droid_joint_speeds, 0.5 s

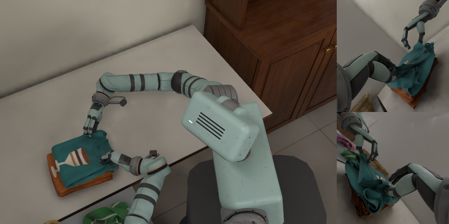R joints 28 54 -2 90 146 -70 -52, 547 -269 94, 27 63 -73, 29 67 68, 20, tips 13 23 105, 18 56 105, 4 56 105. L joints 84 14 -85 106 22 -111 131, 490 -150 85, 64 -22 -73, -69 24 -68, 1, tips 13 -33 104, 18 -46 105, 3 -47 104. Torso joints 148. Base. Camera 329 569 1331, -5 -60 -80, -100 7 1

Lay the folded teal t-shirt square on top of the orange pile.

[-0.02, -0.01, 0.00, 0.01, -0.01, 0.01, -0.01, 0.83, 0.000, 0.009, -0.002, 0.000, -0.008, -0.001, 0.001, -0.004, 0.000, 0.00, 0.00, 0.00, 0.00, 0.00, 0.00, 0.00, 1.00, 0.000, 0.000, 0.000, 0.000, 0.000, 0.000, 0.000, 0.000, 0.000, 0.000, 0.000, 0.000, 0.000]
